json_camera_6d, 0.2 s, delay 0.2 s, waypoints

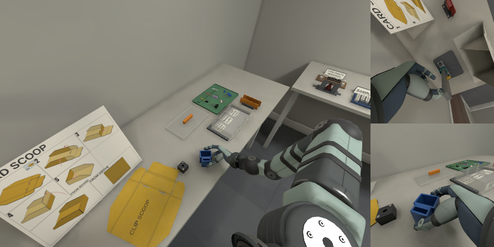R 103 153 763, -82 40 40, -1 -72 70, 74, tips 13 -4 105, 20 83 106, 5 83 105, -8 34 55. L -637 238 240, -41 89 -19, -6 -23 -97, 17, tips 12 -19 105, 13 -60 105, 6 -37 62, -8 -34 55. Base. Head -30 46. Camera 692, 0 -69 -72
{"right": {"position": [0.103, 0.153, 0.763], "rotation": [-0.571, -0.569, -0.591, -0.008, -0.716, 0.698], "gripper": 0.074, "thumb": [0.013, -0.004, 0.105], "index": [0.020, 0.083, 0.106], "middle": [0.005, 0.083, 0.105], "ring": [-0.008, 0.034, 0.055]}, "left": {"position": [-0.637, 0.238, 0.240], "rotation": [0.911, 0.384, -0.148, -0.060, -0.233, -0.971], "gripper": 0.017, "thumb": [0.012, -0.019, 0.105], "index": [0.013, -0.060, 0.105], "middle": [0.006, -0.037, 0.062], "ring": [-0.008, -0.034, 0.055]}, "base": [0.000, 0.000, 0.000], "head": [-0.529, 0.800]}

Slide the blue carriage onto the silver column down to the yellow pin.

{"right": {"position": [0.102, 0.153, 0.764], "rotation": [-0.572, -0.569, -0.591, -0.009, -0.716, 0.698], "gripper": 0.066, "thumb": [0.013, 0.000, 0.105], "index": [0.020, 0.080, 0.106], "middle": [0.005, 0.078, 0.105], "ring": [-0.008, 0.034, 0.055]}, "left": {"position": [-0.637, 0.238, 0.240], "rotation": [0.911, 0.384, -0.148, -0.060, -0.233, -0.971], "gripper": 0.018, "thumb": [0.012, -0.019, 0.105], "index": [0.013, -0.060, 0.105], "middle": [0.006, -0.037, 0.062], "ring": [-0.008, -0.034, 0.055]}, "base": [0.000, 0.001, 0.001], "head": [-0.529, 0.800]}
